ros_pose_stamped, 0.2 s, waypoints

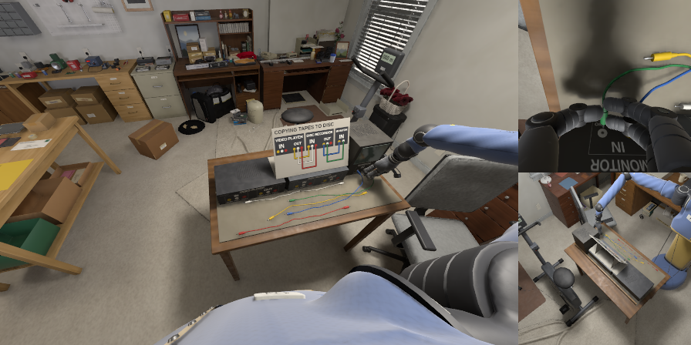R 618 -801 46, 24 3 -97, 0 100 3, 1, tips 0 -13 160, 15 7 160, -15 13 162. Base. Camera 129 -29 812, 65 -15 -75, -23 -97 -1
pose: {position: {x: 0.6183, y: -0.8006, z: 0.0456}, orientation: {x: 0.002, y: 0.992, z: 0.017, w: 0.123}}
gripper: {position: 0.0007}
thumb: {thumb_x: 0.0000, thumb_y: -0.0135, thumb_z: 0.1597}
index: {index_x: 0.0152, index_y: 0.0068, index_z: 0.1598}
middle: {middle_x: -0.0152, middle_y: 0.0126, middle_z: 0.1624}
base: {forward: 0.0000, left: 0.0000, turn_left: 0.000}

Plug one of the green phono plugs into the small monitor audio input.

pose: {position: {x: 0.6289, y: -0.8004, z: 0.0455}, orientation: {x: 0.001, y: 0.992, z: 0.017, w: 0.127}}
gripper: {position: 0.0000}
thumb: {thumb_x: 0.0000, thumb_y: 0.0040, thumb_z: 0.1481}
index: {index_x: 0.0152, index_y: -0.0036, index_z: 0.1533}
middle: {middle_x: -0.0152, middle_y: -0.0049, middle_z: 0.1519}
